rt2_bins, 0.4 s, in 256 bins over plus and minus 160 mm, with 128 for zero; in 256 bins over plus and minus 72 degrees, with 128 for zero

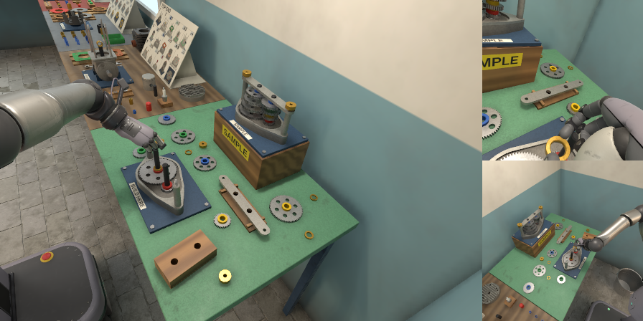R 502 -148 158, 40 23 -89, 44 -90 -3, 11, tips 14 22 91, 15 54 92, 5 37 55, -9 36 49. Base. Camera 343 -725 636, 46 59 -67, 83 -54 10

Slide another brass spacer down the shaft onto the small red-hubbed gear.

0 120 99 116 128 128 127 255 128 128 128 128 128 128 128 128 128 128 128 128 128 128 128
